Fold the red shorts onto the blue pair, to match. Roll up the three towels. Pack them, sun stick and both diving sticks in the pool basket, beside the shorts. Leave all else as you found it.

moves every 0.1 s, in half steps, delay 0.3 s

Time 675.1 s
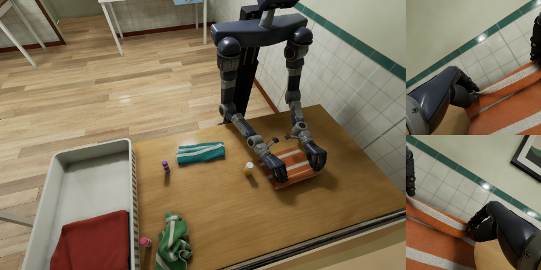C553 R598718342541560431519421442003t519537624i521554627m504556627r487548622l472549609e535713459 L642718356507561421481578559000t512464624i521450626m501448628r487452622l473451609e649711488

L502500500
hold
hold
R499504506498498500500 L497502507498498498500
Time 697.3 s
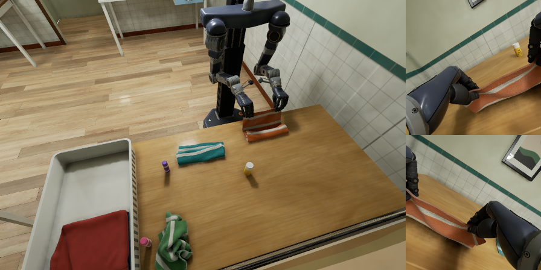C553 R570707441531585457523449417000t515540626i523553627m503552626r488547621l473549610e512717540 L612707452497585447477551583000t514462626i522447626m504449625r488453621l472451609e623716566

R513486454519500504500 L513486454520500506500
R511492457522500506500 L513492458522500506500
R511496459522500506500 L512496461522500506500
R511502459520500506500 L511502459520500506500
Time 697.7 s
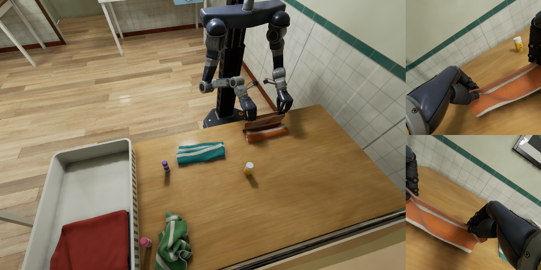C553 R572705432526592470525463410000t515540626i523553626m503552626r488547621l473549610e500710509 L615705443493591460475537589000t514462626i522448626m504449625r488453621l472451609e645708545

R511508459520500506500 L511508459520500506500
R512512461520500506500 L512512461522500506500
R510516463522500506500 L512514463520500506500
R509516465522500506500 L511516467520500506500
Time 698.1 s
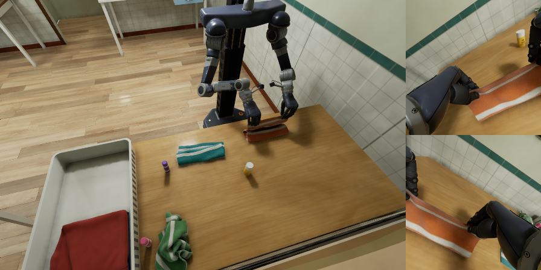C553 R575706422522597486526480406000t514540626i523553626m503552626r488547621l473549610e501701492 L617706434489596476473521594000t514462626i522448626m504449625r488453621l472451609e650699530

R506516472519500504500 L508516472520500506500
R505518476517500504500 L507518476517500504500
R506520478515500505500 L506520480515500505500
R504522481513500505500 L506520482515500505500
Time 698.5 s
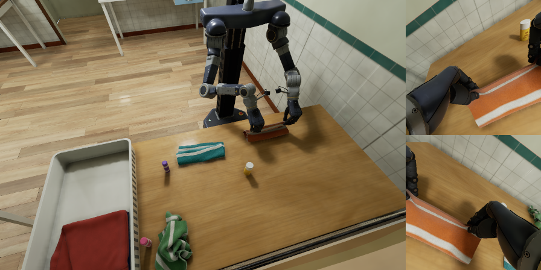C553 R577710414518598502527498404000t514540626i523553626m503552626r488547621l473549610e505693483 L619709426484598492473503596000t514462625i522448626m504449625r488453621l472451609e651692520

R505524485515500505500 L506524482515500503500
R503526487515500503500 L505528485515500503500
R502528489513500503500 L504528489515500505500e493478477
R502524491511500504500 L503522493511500504500
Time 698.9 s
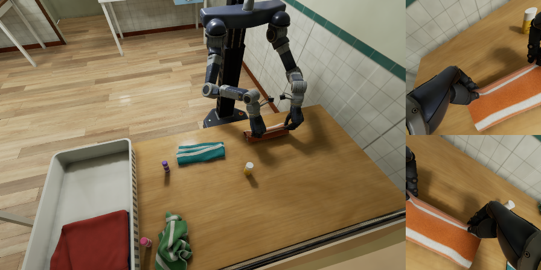C553 R578715410514598515527511404000t514540626i523553626m503552626r488547621l473549610e510688478 L621714422480598505473490596000t514462625i522448626m504449625r488453621l472451609e649687514

L502510498504500501500
hold
hold
L501498504
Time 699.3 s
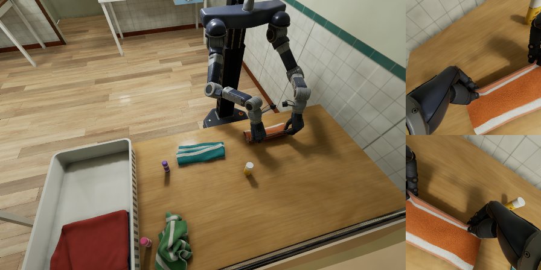C553 R579721408511596525526521406000t514540626i523553626m503551626r488547621l473549610e513686475 L621720419477596515474479594000t514462625i522448626m504449625r488453621l472451609e648684511

R498500502
hold
hold
hold
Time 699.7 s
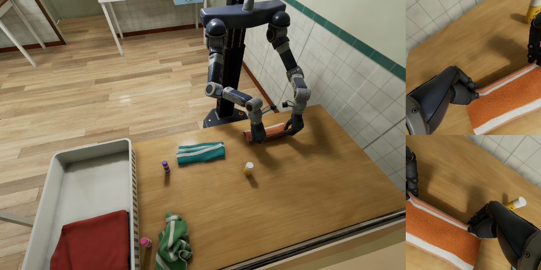C553 R579720408512596524526521406000t514540626i523553626m503551626r488547621l473549610e513686476 L621720420478596515474479594000t514462625i522448626m504449625r488453621l472451609e648684511

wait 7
R499504496502500502500 L501504496502500500500
R500508492 L502510491
R500510490502502502500 L504512491502500502500
R500512492504502501500 L503512493504500501500
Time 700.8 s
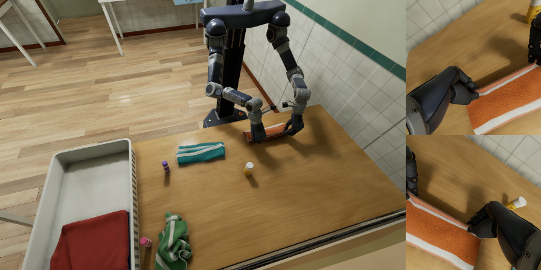C553 R579721407511596525526522406000t514540626i523553626m503551626r488547621l473549610e513685475 L621721419478596515474479594000t514462625i522448626m504449625r488453621l472451609e647683510

R499512496 L502512498
R498512500 L500512500502500500500
R498514502500500500500e500496498 L500514502
R498514502 L500514502
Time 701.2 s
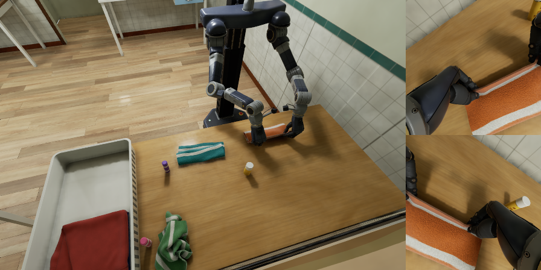C553 R579724405511596527525524406000t514540626i523553626m503551626r488547621l473549610e515684474 L622724417477596518474477594000t514462625i522448626m504449625r488453621l472451609e646682509

R498514502 L501516504
R498514502 L501514504
R500508502 L502508502
hold
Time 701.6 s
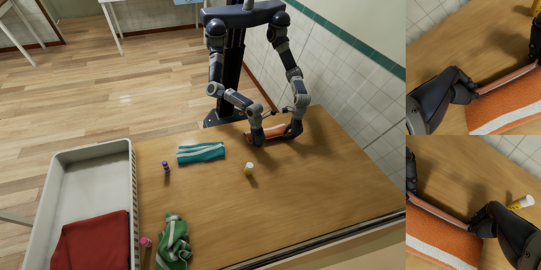C553 R579727405511596528525524406000t514540626i523553626m503551626r488547621l473549610e515684475 L622727417477596518474476593000t514462625i522448626m504449625r488453621l472451609e645683509

hold
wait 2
R497498503494500499500 L499496504492502500500
R497498503485498497500t503527488i497486494m501497497r499505501l498505501 L497496505485502497500t504473488i498512495m500502498r499495501l499495501
R498496502483498496500t501502497i498505499m501511500r499514501l497515502 L499496504483500496500t502497497i499495499m500489500r499487501l497484502
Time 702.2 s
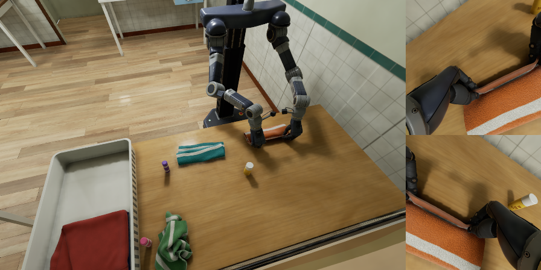C553 R579728405511596528525524406000t514540626i523553626m503551626r488547621l473549610e515685475 L622728417477596518474476593000t514462625i522448626m504449625r488453621l472451609e645683509

R500496500483500496500t501481499i499520499m501524501r499525502l499527500 L500496502483500496500t501517500i500479500m500478501r500475502l499475501
R500498498483500496500t501476499i500522499m500519500r500525500l501524499 L502498500483500496500t501524500i500480500m501482501r500475501l502476499
R500498500482500494500t501476500i500519499m500513500r501514499l502514498 L500498498483500496500t501522500i500483499m500486500r501485499
R502496500487500495500t500488499i500508499m500506499r501507498l501506499 L500496498487500497500t500510500i500492499m500492500r501493498
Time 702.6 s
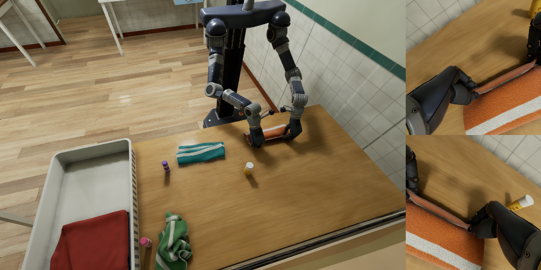C553 R579728405513598518526514405002t514540624i521557626m504558625r487556622l470559611e512689478 L622728417480598508474487596003t514461624i521444626m504443625r487444622l470441611e647688514

R502494500491500498500t500494500i500502500r501503499 L500496498491500498500t500502500m500495500
R501492496494500499500t500499500 L501494496493500497500r500498500
R503492495t500501500 L501492496
R503488495t500502500 L501486496
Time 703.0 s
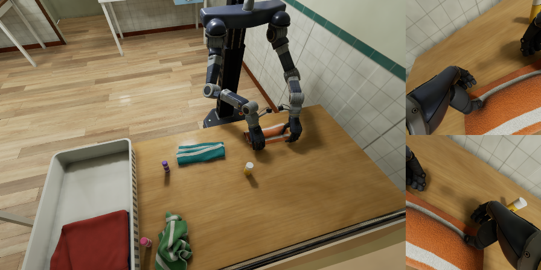C553 R579728404516598507527502404046t515515624i521577625m504576625r487576621l472579610e510693482 L622727416483598497474498596045t515484625i521424625m504424625r488424622l473421610e647691517

R501482496 L501480496
R501474496 L499474496
R501468496 L499470496e509480486
R501464496 L501466496e509478484
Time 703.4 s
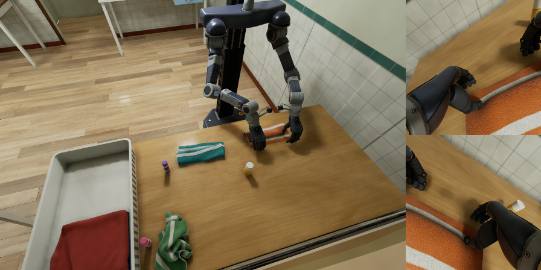C553 R580726402516599505527500404047t515516624i521577625m504577625r488578621l472580610e510691480 L623725414484599495474500596046t515484625i521423625m504423626r488422622l473421610e647690516

R502464498 L503464495
R503468497 L502468498
R502476498 L500474498
R500486500 L500486500
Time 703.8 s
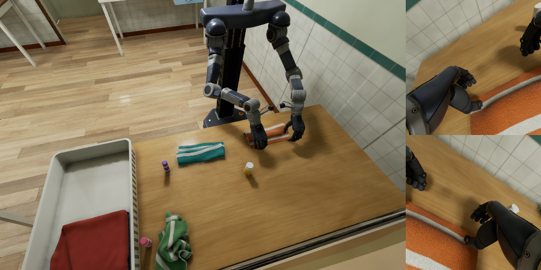C553 R580719401516599505527500404046t515516624i521577625m504577625r488578621l472580610e511688478 L623719413483599495474500596046t515484625i521423625m504423626r488422622l473421610e649686514

hold
hold
hold
R502518498493500497500 L500518498494500499500
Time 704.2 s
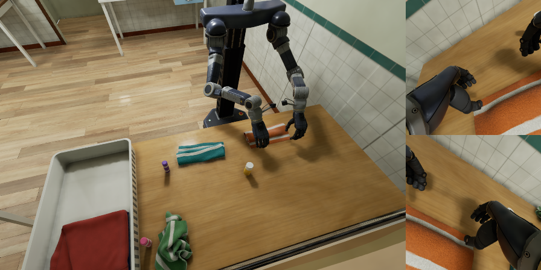C553 R580715400516599505527500404046t515516624i521577625m504577625r488578621l472580610e511687477 L623715412484599495474500596046t515484625i521423625m504423626r488422622l473421610e649685513

R502538491489500496500e495518513 L500538492489500498500
R502542491487500497500e493520516 L502544491487500497500
R503536493487500495500e496520519 L501538494487500497500
R500530498489500496500e498520519 L502530500489500496500
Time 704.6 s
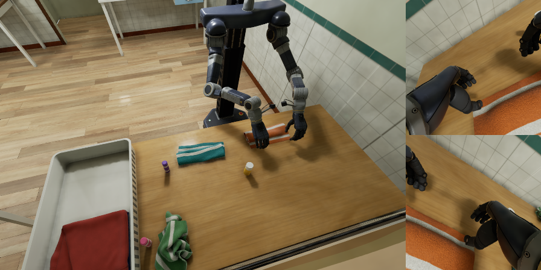C553 R581719399518598501527496404046t515516624i521577625m504577625r488578621l472580610e510689478 L623719411484598491474504596046t515484625i521423625m504423626r488422622l473421610e648687514

R498524500489500498500e497516515 L502524502491500498500
R500520502 L500520502
R500516502 L498516502
R500512502 L498512502
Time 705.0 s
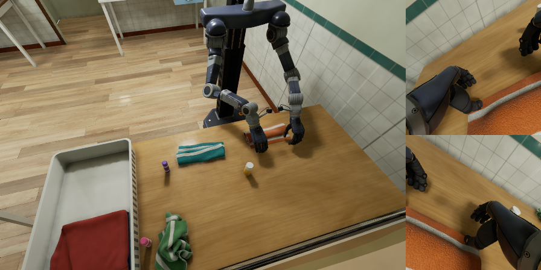C553 R581726397520598492527487405046t515516624i521577625m504577625r488578621l472580609e509694482 L624726409486598483474513596046t515484625i521423625m504423626r488422622l473421610e647692518

R500508502 L500508502
hold
R498500502
hold
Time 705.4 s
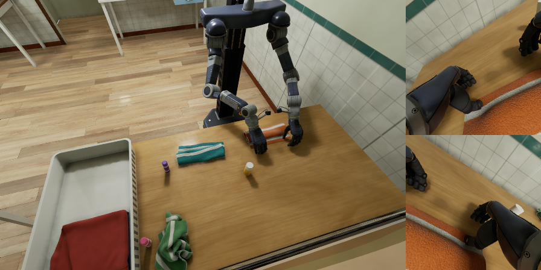C553 R581729397520598492527486405046t515516624i521577625m504577625r488578621l472580610e510695483 L624729409486598483474513596046t515484625i521423625m504423626r488422622l473421610e647693519

Lt500500499
hold
R500500502 L500500502
hold
R500502502 L498502502
Rt499501501 Lt500500501
R500502502
L500500500
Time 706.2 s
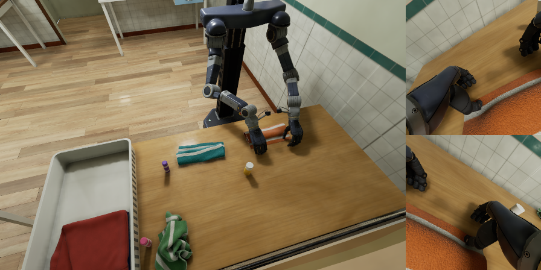C553 R581730397520598492527486405046t515516624i521577625m504577625r488578621l472580610e510695483 L624730409486598483474513596046t515483624i521423625m504423626r488422622l473421610e647693519

hold
hold
hold
R511504506t500500499 L511500506
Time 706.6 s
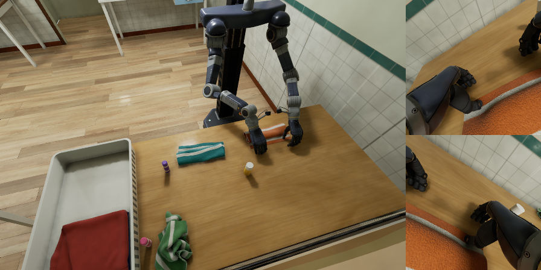C553 R581730397520598492527486405046t515517625i521577625m504577625r488578621l472580610e510695483 L624730409486598483474513596045t515483625i521423625m504423626r488422622l473421610e646693518

R524504507 L523500509
R529502510 L529502510
R529502510t501499500 L528502508498500500500
R529502510 L529500510t499501499
R529502510t502498500 L529500510t498501499
